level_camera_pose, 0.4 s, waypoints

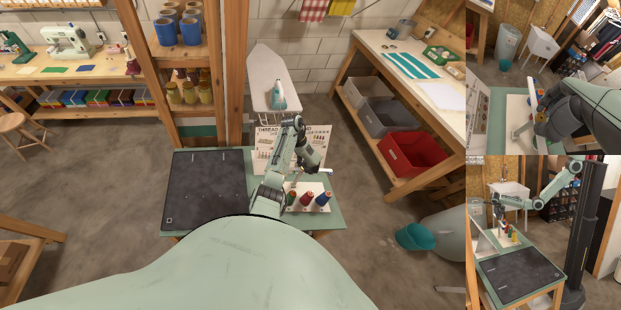R 347 758 472, 1 100 1, 78 0 -63, 21, tips 19 35 148, 31 75 150, 8 75 150, -14 51 67. Base. Head 12 54. Camera 1806, 0 81 58, 100 0 0
R587689368501600501578500437021t500500500i500500500m500500500r500500500 B500500500 E500500

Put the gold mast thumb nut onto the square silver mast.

R587689368500600501599500485025t500499500i500503500m500503500r500499501
